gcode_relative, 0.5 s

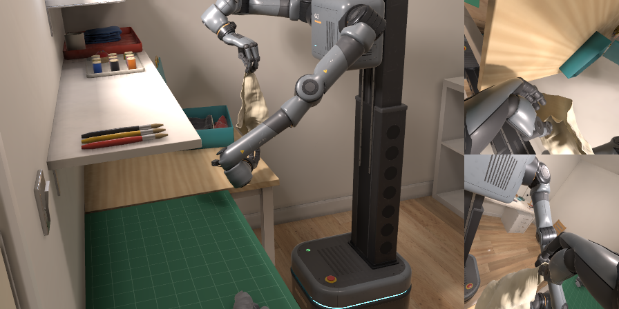R 435 62 1170, -14 16 -98, -56 80 21, 0, tips 13 46 120, 24 52 123, 6 58 125, -13 51 121. L 474 108 913, -41 -71 57, 26 51 82, 35, tips 17 -21 123, 26 -73 125, 6 -73 125, -15 -73 121. Base. Camera 957 1779 1581, -23 -90 -38, -96 27 -6

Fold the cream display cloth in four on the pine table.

T1 G91 G1 X0.0 Y0.0 Z0.0 A0.0 B0.0 C0.0 S0.1
T2 G91 G1 X-8.0 Y-11.3 Z8.6 A0.0 B0.0 C0.0 S38.9
T2 M100 (thumb) -0.1 2.3 0.0
T2 M100 (index) 0.1 -1.9 0.0
T2 M100 (middle) 0.0 -2.0 -0.6
T2 M100 (ring) -0.1 -0.9 0.0
